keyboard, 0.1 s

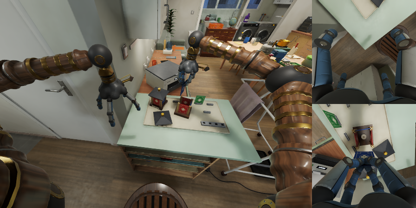R 210 432 650, -3 100 1, -97 -2 -23, 2, tips 0 -9 178, 10 0 178, -1 12 178, -12 2 178. L -209 432 406, 0 100 0, 100 0 -5, 195, tips 0 110 179, 110 0 179, 0 -110 179, -110 0 179. Base. Camera 729, 0 71 71, 100 0 0

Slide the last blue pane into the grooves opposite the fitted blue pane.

R> a1 f11 q2 x2
